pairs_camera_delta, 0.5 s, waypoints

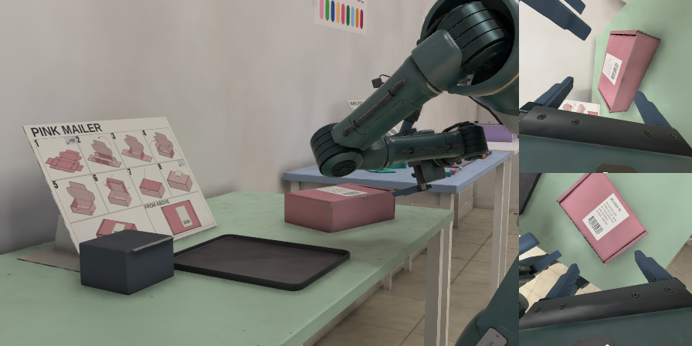R 326 -74 1494, -37 93 3, -26 -13 96, 100. L 307 -12 1363, -59 24 77, 23 97 -13, 110. Base. Camera 326, -1 -99 -14

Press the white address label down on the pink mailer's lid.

R: position x=-81 y=+78 z=-28 rotation rx=+1.0 ry=-0.1 rz=+1.0 grip=-63 | L: position x=+0 y=+0 z=+0 | base forward=+0 left=+0 turn_left=+0.0
